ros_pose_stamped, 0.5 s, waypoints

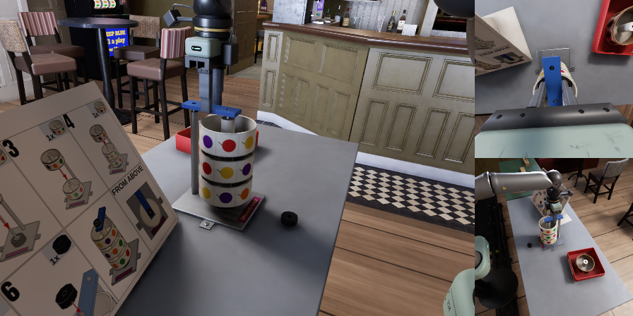R 627 -36 223, 0 0 -100, 0 -100 0, 31. Camera 350 503 410, 33 -83 -45, -92 -40 5
pose: {position: {x: 0.6266, y: -0.0361, z: 0.2227}, orientation: {x: -1.000, y: 0.000, z: 0.001, w: 0.002}}
gripper: {position: 0.0308}

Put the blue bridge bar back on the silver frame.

pose: {position: {x: 0.6267, y: -0.0361, z: 0.2133}, orientation: {x: -1.000, y: 0.000, z: 0.001, w: 0.002}}
gripper: {position: 0.0000}
